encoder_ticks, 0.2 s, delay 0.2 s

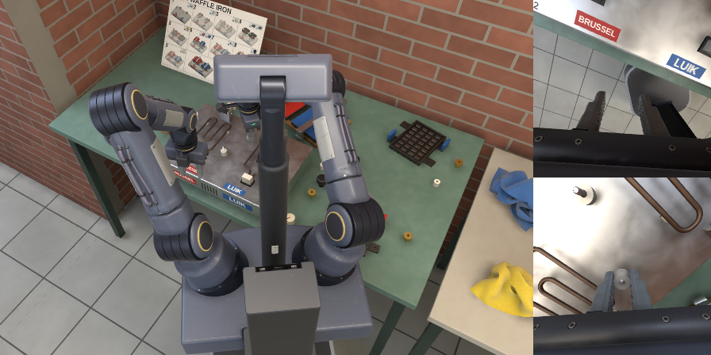R joints -18 66 9 65 -31 62 -59, 564 20 922, 0 0 -100, 99 17 0, 19. L joints -14 20 -11 121 -24 43 5, 371 204 987, 0 0 -100, -31 -95 0, 42. Torso joints 580. Base. Camera -532 51 2096, 61 -5 -79, -9 -100 -1
1841,2796,2153,2789,1695,2748,1374,19,1884,2276,1920,3430,1771,2534,2100,42,580,0,0,2048

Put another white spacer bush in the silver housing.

1845,2816,2148,2789,1690,2725,1378,0,1884,2276,1920,3430,1771,2534,2100,42,581,0,0,2048
